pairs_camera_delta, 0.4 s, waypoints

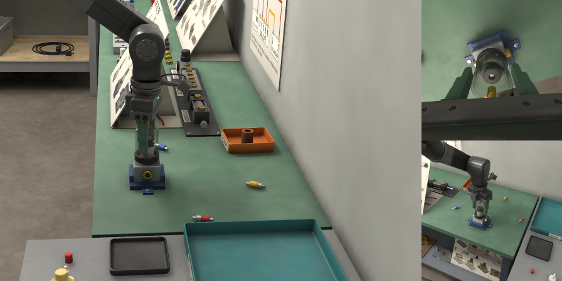R -144 3 1577, -4 91 41, -13 40 -91, 61. Base. Camera 752, 4 -91 -41

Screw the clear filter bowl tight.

position x=+0 y=+0 z=+0 rotation rx=+0.0 ry=+0.0 rz=+0.1 grip=-43 | base forward=+0 left=+0 turn_left=+0.0
